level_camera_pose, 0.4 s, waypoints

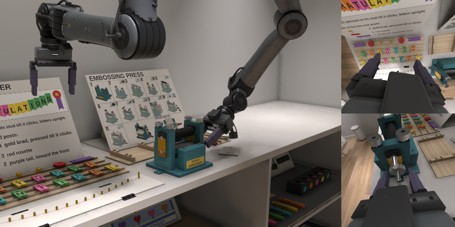R 105 348 1264, -62 51 -60, -70 -1 71, 54. L -338 160 1119, -7 99 7, 88 3 46, 94. Base. Camera 413, 0 20 98, 100 -1 0
R526587566438551440430499571054 L416540530493599507588503546094 B500500500

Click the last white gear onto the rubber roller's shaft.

R529580569454576454429500571057
